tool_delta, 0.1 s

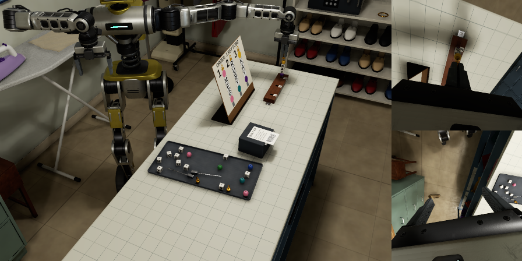R -429 781 1318, 0 100 0, 100 0 1, 110. L 411 948 1708, 0 100 0, 92 0 -39, 3. Base. Camera 1113, -2 64 77, 100 4 0

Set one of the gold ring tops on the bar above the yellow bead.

L502500502500500500497 B500500500
